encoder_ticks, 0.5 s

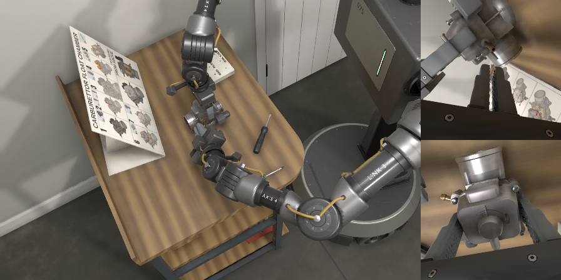R joints 102 11 -117 84 -67 15 -31, 573 -127 860, 0 0 -100, 23 -97 0, 72. L joints 64 22 -76 76 -32 19 94, 610 -48 867, 9 -93 -35, 73 30 -61, 5. Torso joints 671. Base. Camera 623 654 1989, -3 -50 -86, -96 26 -12
3214,2178,719,3005,1284,2214,1696,72,2778,2293,1179,2911,1688,2269,3122,5,671,0,0,2048

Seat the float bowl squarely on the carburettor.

3215,2179,720,3007,1283,2214,1699,71,2778,2294,1179,2912,1688,2268,3122,8,671,0,0,2048
